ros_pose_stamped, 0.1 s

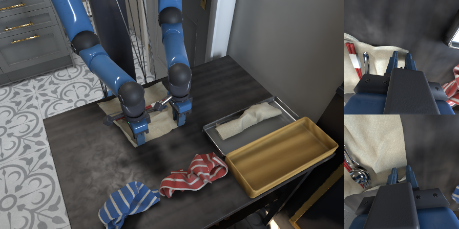R 555 -139 16, 0 0 -100, 100 0 0, 24. L 543 29 14, 0 0 -100, 100 0 0, 22. Base. Camera 1104 -284 790, -58 30 -76, 46 89 -1
right_pose: {position: {x: 0.5545, y: -0.1393, z: 0.0160}, orientation: {x: 0.706, y: 0.708, z: -0.001, w: 0.000}}
right_gripper: {position: 0.0235}
left_pose: {position: {x: 0.5427, y: 0.0290, z: 0.0136}, orientation: {x: 0.708, y: 0.707, z: 0.001, w: 0.001}}
left_gripper: {position: 0.0219}
base: {forward: 0.0000, left: 0.0000, turn_left: 0.000}

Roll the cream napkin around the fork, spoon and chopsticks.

right_pose: {position: {x: 0.5550, y: -0.1392, z: 0.0141}, orientation: {x: 0.706, y: 0.708, z: -0.001, w: 0.000}}
left_pose: {position: {x: 0.5429, y: 0.0290, z: 0.0073}, orientation: {x: 0.708, y: 0.707, z: 0.000, w: 0.001}}
base: {forward: -0.0001, left: 0.0000, turn_left: 0.000}
